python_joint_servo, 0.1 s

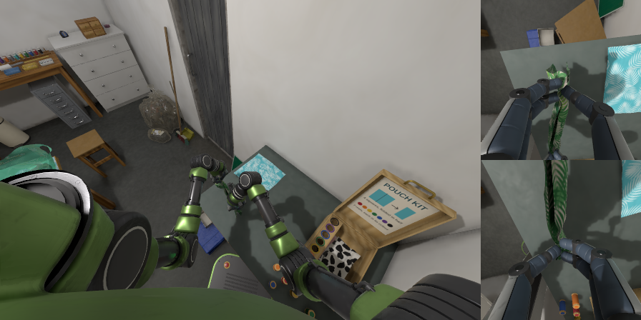R joints -37 9 88 41 -100 90, 386 98 141, 0 0 -100, 69 -72 0, 0, tips 0 -8 145, 12 7 145, -12 6 145. L joints 8 2 97 33 -76 124, 522 228 141, 0 0 -100, 69 -73 0, 0, tips 0 9 145, 12 -7 145, -12 -6 145. Torso joints 780. Base. Camera 104 17 976, 56 12 -82, 22 -98 0
right.servo_j([-0.647, 0.162, 1.539, 0.707, -1.742, 1.566])
right.gripper.move(0.000)
right.move_thumb(0.000, -0.008, 0.145)
right.move_index(0.012, 0.007, 0.145)
right.move_middle(-0.012, 0.006, 0.145)
left.servo_j([0.145, 0.038, 1.692, 0.571, -1.323, 2.158])
left.gripper.move(0.000)
left.move_thumb(0.000, 0.009, 0.145)
left.move_index(0.012, -0.007, 0.145)
left.move_middle(-0.012, -0.006, 0.145)
torso.move(0.780)
base.move(0.000, 0.000, 0.000)

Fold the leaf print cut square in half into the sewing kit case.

right.servo_j([-0.675, 0.122, 1.617, 0.703, -1.670, 1.712])
right.move_thumb(0.000, -0.006, 0.144)
right.move_index(0.012, 0.004, 0.145)
right.move_middle(-0.012, 0.005, 0.145)
left.servo_j([0.127, 0.067, 1.688, 0.607, -1.406, 2.078])
left.move_thumb(0.000, 0.006, 0.144)
left.move_index(0.012, -0.005, 0.144)
left.move_middle(-0.012, -0.004, 0.144)
